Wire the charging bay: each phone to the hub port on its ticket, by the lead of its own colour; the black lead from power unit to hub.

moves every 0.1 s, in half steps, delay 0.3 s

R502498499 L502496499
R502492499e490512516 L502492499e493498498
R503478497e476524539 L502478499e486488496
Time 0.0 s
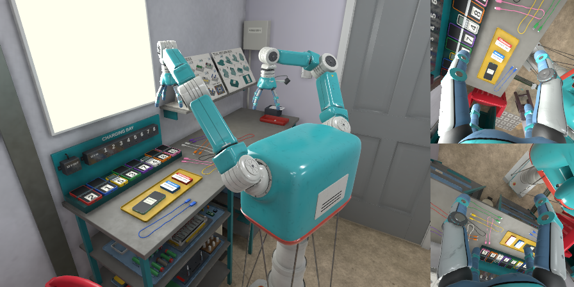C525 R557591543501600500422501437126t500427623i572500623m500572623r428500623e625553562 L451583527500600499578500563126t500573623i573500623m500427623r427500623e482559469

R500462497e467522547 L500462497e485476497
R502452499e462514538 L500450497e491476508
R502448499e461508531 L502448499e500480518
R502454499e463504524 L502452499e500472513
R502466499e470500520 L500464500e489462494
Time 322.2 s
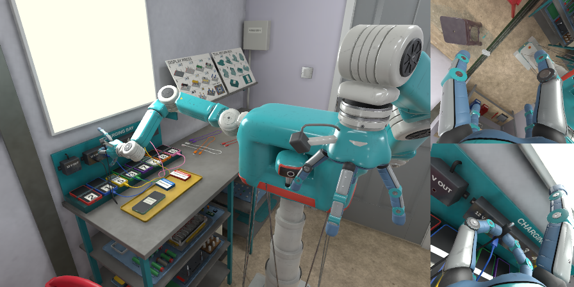C525 R370634521417517553554500584006t500490611i590500612m500510611r410500613e448582541 L550567332500600500417500556126t500573623i573500623m500427623r427500623e600546374

R477504517504502505500
R469508522505500506500
R466506524505500509500
R473504521505500509500
R480502514505500506500e493504485
R484498512504500505500e492492478
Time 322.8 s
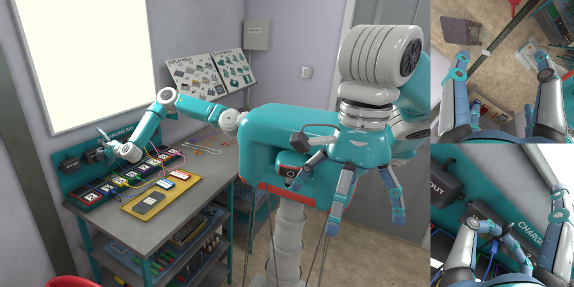C525 R365635524417513554555500584006t500490611i591500612m500510611r409500612e446585540 L550567332500600500417500556126t500573623i573500623m500427623r427500623e600545374

R481496511501500504500e494494484
R482498513e496502493
R486502515e496502493
R491504511e498502494
R495506504e497506497
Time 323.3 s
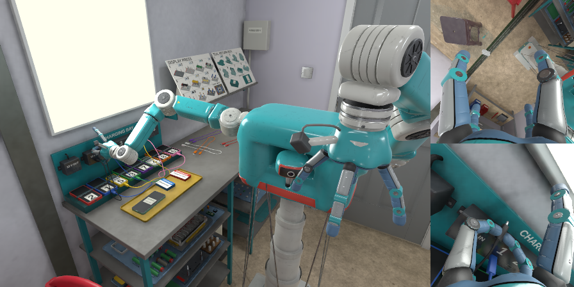C525 R359636528417506555555500584006t500490610i591500612m500510611r409500612e444586536 L550568332500600500417500556126t500573623i573500623m500427623r427500623e599546374

R497506503
hold
hold
Rt500499501i505500496m500499500r495500496
Rt500504497i503500498m500492495r497500498
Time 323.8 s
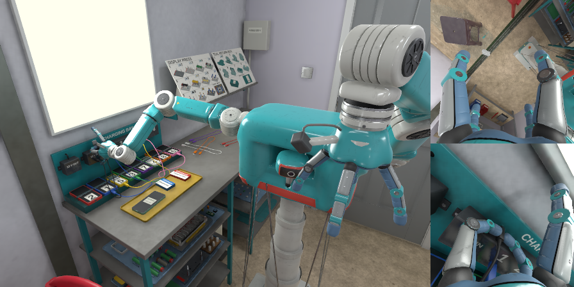C525 R357636530417506555555500583006t500490610i591500612m500510611r409500612e444586535 L550567332500600500417500556126t500573623i573500623m500427623r427500623e600545374

Rt500509494i500500501m500485489r501500501
R500502500t500513490i497500503m500481483r505500504
R503500495502500499500i495500504
R508500485502500496500i495500504r505500504
R514500467501498489500i495500504m500480483r506500504
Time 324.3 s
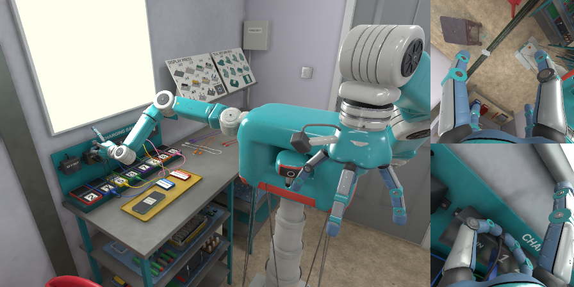C525 R356637530417506555555500583006t500490610i594500610m500510611r406500610e444587535 L550567332500600500417500556126t500573623i573500623m500427623r427500623e600545374

R517502449503498482500i494500504r506500504
R512508437502500477500i494500504r506500504
R505512432503502476500i495500503r506500503
R492512433503502479500i495500503r506500503
R480516433501502480500t500513489r505500503
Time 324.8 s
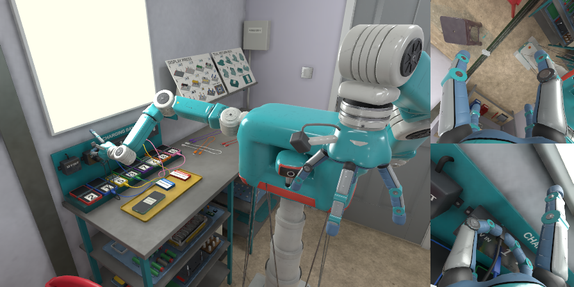C525 R359637524417512555554494584006t500490611i587500616m500510611r415500617e444586534 L550567332500600500417500556126t500573623i573500623m500427623r427500623e600545374

R471518435503502482500i496500502r505500502
R468520435503502482500
R469522442501502486500
R472524453501502489500i498500501
R481522472501500492500
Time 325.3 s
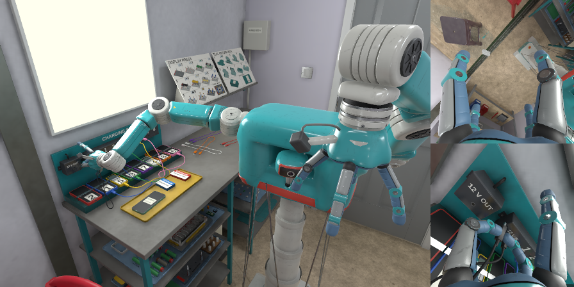C525 R355642505422526557554481582006t500490611i580500620m500510611r422500621e439592521 L550567332500600500417500556126t500573623i573500623m500427623r427500623e600545374

R492520488
R499512498
hold
hold
hold
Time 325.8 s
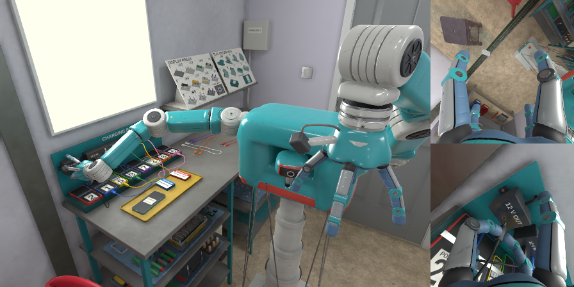C525 R349649495426533558552475581006t500490611i578500621m500510611r425500622e437600507 L550567332500600500417500556126t500573623i573500623m500427623r427500623e600545374

hold
R494494502495504494500
R488494505491506487500
R487494506494504490500
R488496508496502495500
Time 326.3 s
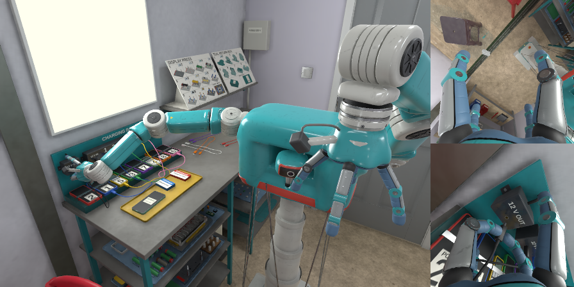C525 R349650495425533558552475582006t500490611i578500621m500510611r425500622e437600507 L550567332500600500417500556126t500573623i573500623m500427623r427500623e600545374

R491496508
R494494508
R495494507
R495494507
hold
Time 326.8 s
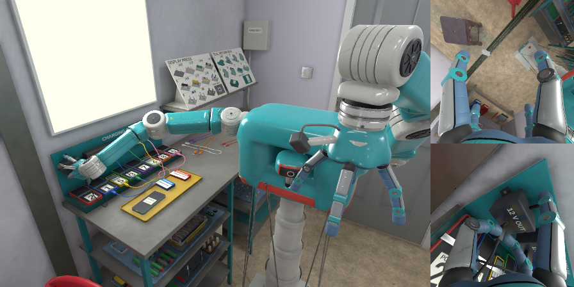C525 R346649496430541558553475581006t500490611i578500621m500510611r425500622e437600505 L550567332500600500417500556126t500573623i573500623m500427623r427500623e600545374

hold
hold
hold
hold
Rt500519482m500473471r498500500
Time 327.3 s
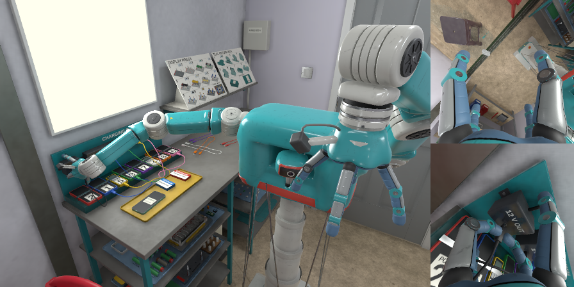C525 R345649496430541558553475581006t500490611i578500621m500510611r425500622e437600505 L550567332500600500417500556126t500573623i573500623m500427623r427500623e600545374

Rt500523475m500469459
Rt500523474i499500500m500469458
Rm500468457r501500500
Rt500524473i499500500
R498498507i499500500
R495498507
R492498509
R489498512
R486498515
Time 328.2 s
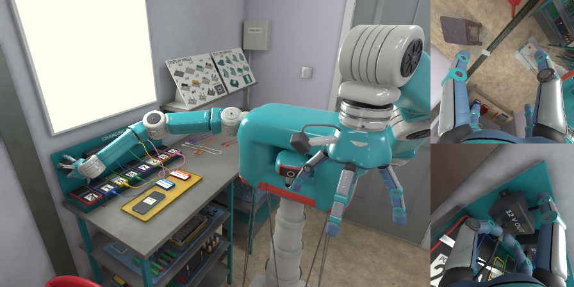C525 R345649496430541558553475581006t500491611i576500621m500510611r424500622e437600505 L550567332500600500417500556126t500573623i573500623m500427623r427500623e600545374

R483498517
R483498517
R483498520
R481498521
R486500520t500525471m500468461r501500501
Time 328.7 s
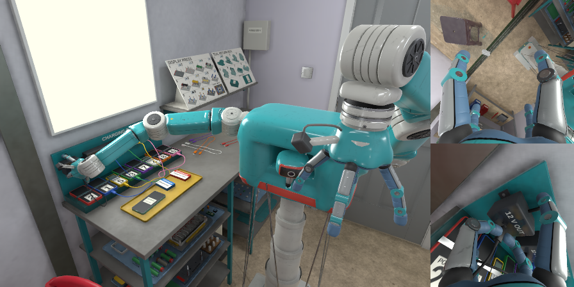C525 R344649496430541558553475581006t500491611i575500622m500510611r424500621e437601504 L550567332500600500417500556126t500573623i573500623m500427623r427500623e600545374

Rm500468464
Rt500525469m500471470
Rt500515484m500492506
Rt500510493i499500501m500503525
Rt500507500m500507527
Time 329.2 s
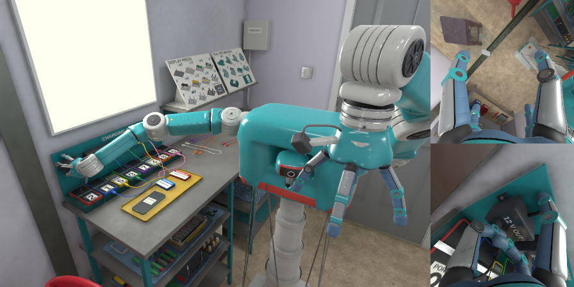C525 R342649498430541558553475581000t500501605i575500622m500489589r424500622e437602503 L550568332500600500417500556126t500573623i573500623m500427623r427500623e600545374

Rt500509493m500504521
Rt500512487m500502519
Rt500513485m500501519
hold
Rt500514485m500500518
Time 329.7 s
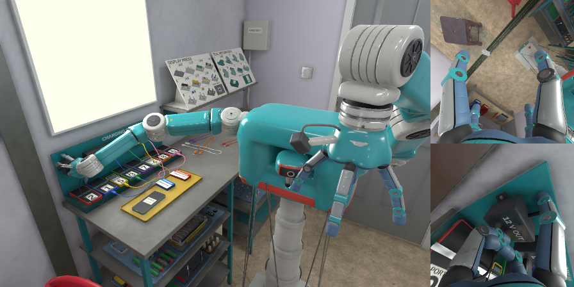C525 R342649499430540558553475581000t500507603i576500622m500478582r425500622e437602503 L550567332500600500417500556126t500573623i573500623m500427623r427500623e600545374

hold
hold
Rt500515484m500500517
hold
hold
Rt500515483
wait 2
